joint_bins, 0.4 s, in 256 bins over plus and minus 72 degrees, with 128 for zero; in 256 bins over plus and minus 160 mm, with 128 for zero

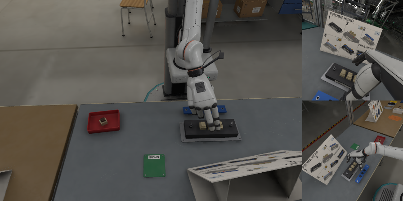R joints 13 -1 118 29 38 -41, 606 -2 108, 2 30 -95, 100 -6 0, 136, tips 22 -15 175, 32 145 178, 9 144 178, -14 57 94, -31 55 85. Torso joints 358. Base. Camera 1148 -279 840, -66 2 -75, 7 100 -4

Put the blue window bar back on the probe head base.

127 125 130 124 127 132 224 128 141 129 127 119 129 128 120 128 128 128 128 128 128 128 128 128 128 128
